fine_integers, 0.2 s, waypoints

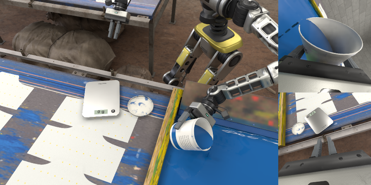R 540 -90 192, 53 45 -72, 64 -77 0, 20. L 501 500 110, 89 38 -23, 42 -53 74, 106. Camera 827 805 858, -27 -59 -76, -89 45 -3
54001,-9026,19186,-25327,-9231,-10220,1957,50059,50046,11036,18286,13405,17449,10550

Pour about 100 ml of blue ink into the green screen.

53971,-9073,19207,-25323,-9226,-10227,1957,49940,50160,11369,19730,12996,17930,9506
